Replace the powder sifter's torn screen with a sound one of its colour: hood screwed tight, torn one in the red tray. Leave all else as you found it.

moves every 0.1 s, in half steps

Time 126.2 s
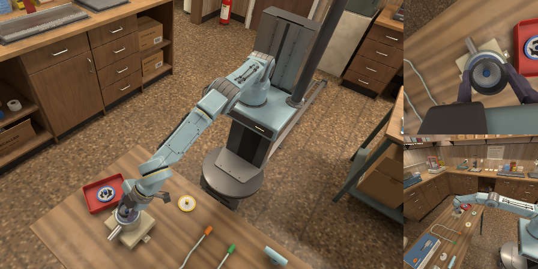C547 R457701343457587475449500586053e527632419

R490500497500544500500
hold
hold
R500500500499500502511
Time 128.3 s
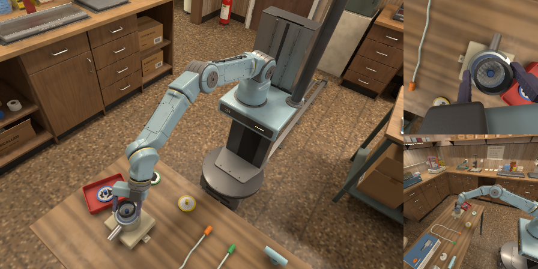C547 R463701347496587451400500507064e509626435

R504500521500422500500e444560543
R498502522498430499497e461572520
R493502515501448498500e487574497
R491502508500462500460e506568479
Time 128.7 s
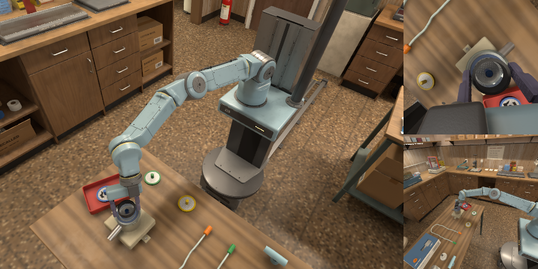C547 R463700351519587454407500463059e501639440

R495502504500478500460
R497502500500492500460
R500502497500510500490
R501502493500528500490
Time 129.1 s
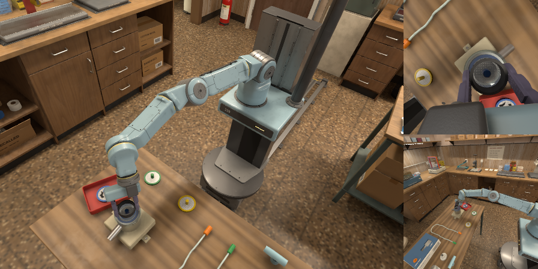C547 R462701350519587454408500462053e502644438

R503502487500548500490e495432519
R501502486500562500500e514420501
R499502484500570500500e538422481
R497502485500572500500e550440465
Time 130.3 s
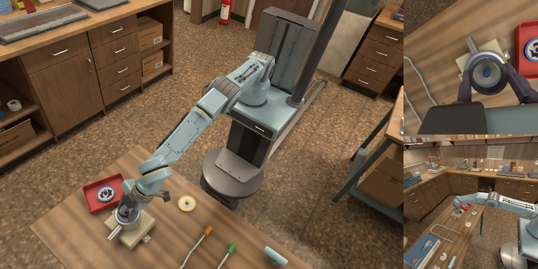C547 R458701343459587472443500582053e527631420

R491500498500538500500
R491500498500536500500
R496500499500524500500
hold
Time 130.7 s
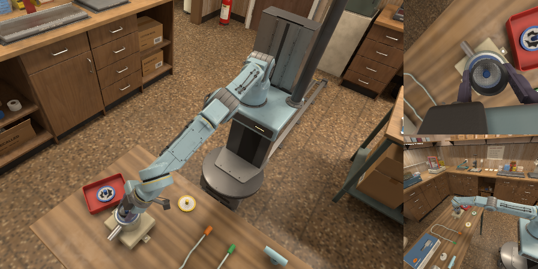C547 R456701343454587481460499592052e527641417

R502500501
hold
hold
R502500501498502499512
hold
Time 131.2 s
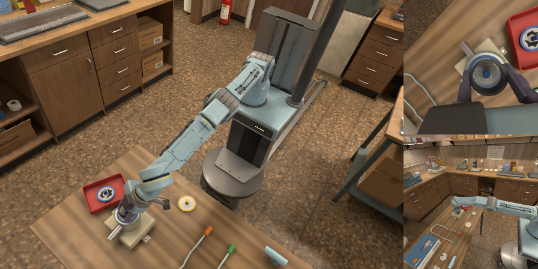C547 R456701343454587481460499592052e527641417

hold
hold
R500500500499496502500
R507500498500476500500
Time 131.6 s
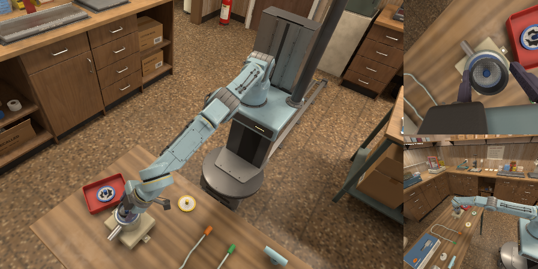C547 R456701343454587480460500592064e528640417

R515498497500452500500
R518498504502436501500
R519500508502426501500
R514500511500432500497
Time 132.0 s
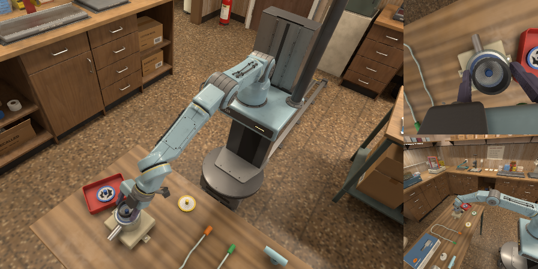C547 R460701343467587463425499566064e523627423

R506500512500448500500
R500500510500468500460
R498500506500486500460
R497500500498502499460
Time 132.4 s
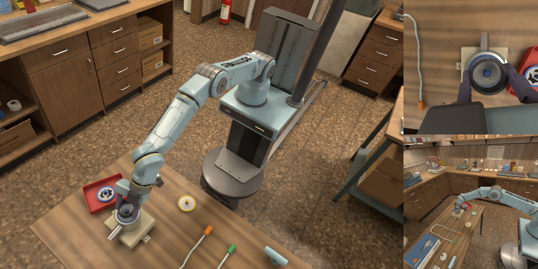C547 R461701345478587455410500543053e516624429

R497500498500512500490
R495500496500522500490
R494498495498530499490
R495498496498532499500
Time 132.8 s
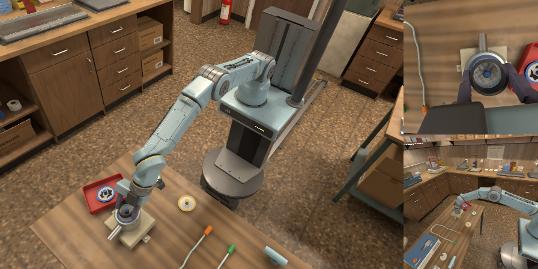C547 R460701344474587457415500553053e518625427

R494500498500528500500
R496500499500520500500
hold
R499500502500508500500
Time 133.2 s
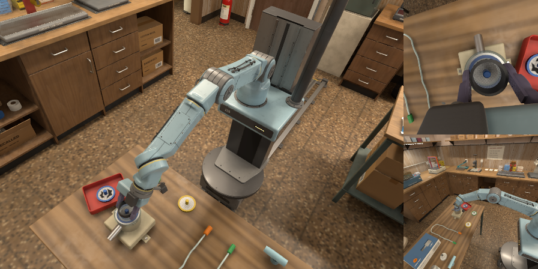C547 R459701344469587460421500562053e521626425

hold
hold
R498500499500512500500
R497500498500518500500
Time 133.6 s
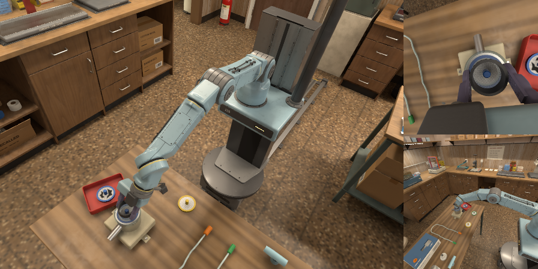C547 R459701344468587461423500564053e522626424

R496500499500524500500
R496500499500526500500
R496500499500522500500
R497500498500518500500
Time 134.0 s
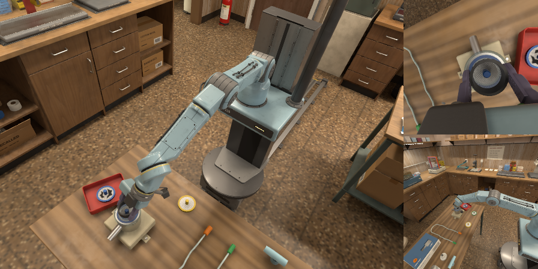C547 R458701343463586466433500574053e525629421

hold
hold
hold
R500500500500506500515
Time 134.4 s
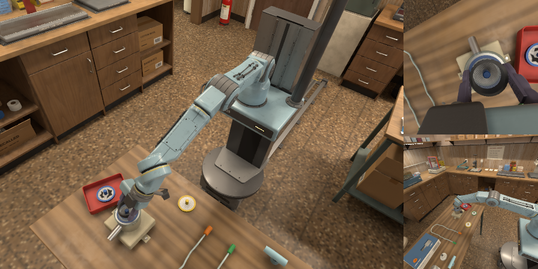C547 R458701343462586467435500576052e525630421

hold
hold
hold
R501490498
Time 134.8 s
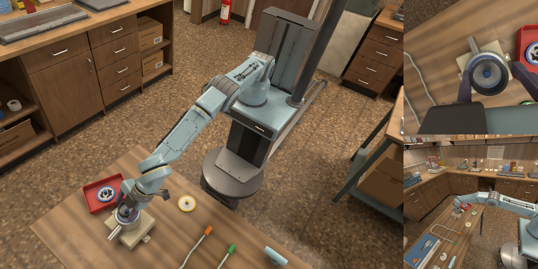C547 R458701343461586468437500577067e526630420

R505472494
R511446499
R517422514
R525416532
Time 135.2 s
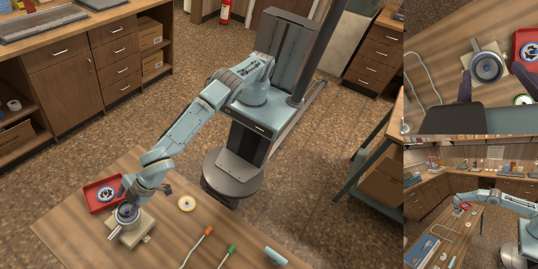C547 R460690343461586468437500577067e529621422

R536436548
R543454556501500498504
R546460561
R548458565
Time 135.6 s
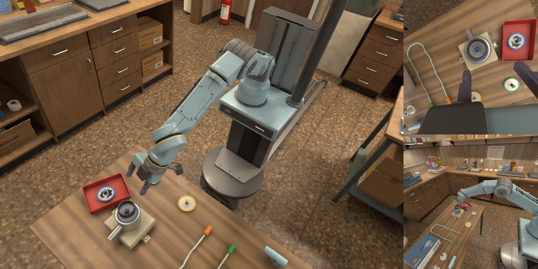C547 R469678355461587468437500577071e536600429

R541462558
R528476539
R514490518
R505496506
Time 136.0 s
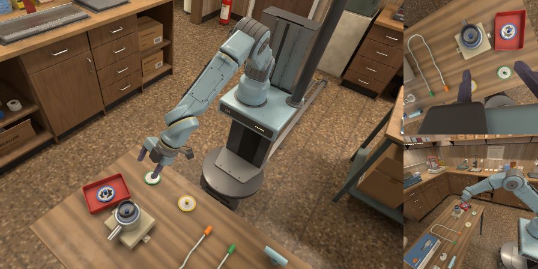C547 R475672364461587468437500577071e542588435

hold
hold
hold
hold
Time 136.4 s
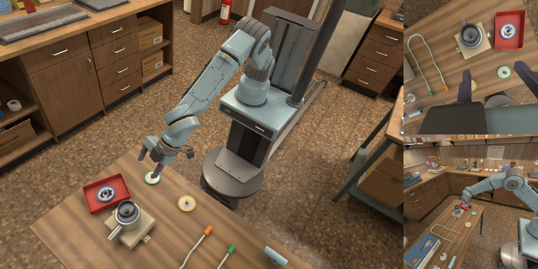C547 R475672364462587468437500577071e542588435

hold
hold
hold
hold
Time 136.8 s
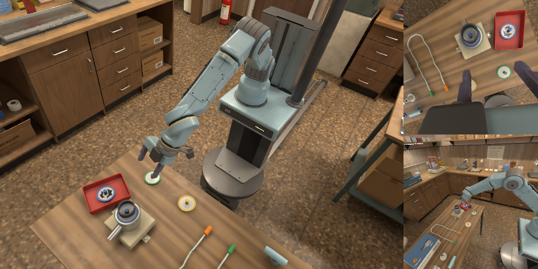C547 R475672364462587469437500577071e542588435

done
